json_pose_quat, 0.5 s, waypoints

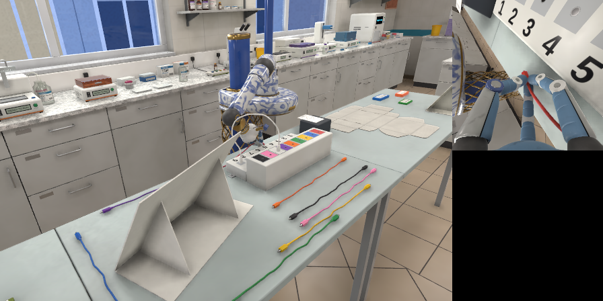R 345 -356 33, -4 73 -69, 4 -69 -73, 3, tips 0 -9 146, 8 5 147, -8 6 147. Base. Camera 1213 -1289 593, -70 58 -42, 66 75 -4
{"arm": {"position": [0.345, -0.356, 0.033], "rotation": [0.395, -0.918, -0.025, 0.010], "gripper": 0.003, "thumb": [0.000, -0.009, 0.146], "index": [0.008, 0.005, 0.147], "middle": [-0.008, 0.006, 0.147]}, "base": [0.000, 0.000, 0.000]}

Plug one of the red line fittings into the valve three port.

{"arm": {"gripper": 0.000, "thumb": [0.000, -0.009, 0.145], "index": [0.003, 0.000, 0.144], "middle": [-0.004, -0.004, 0.143]}}
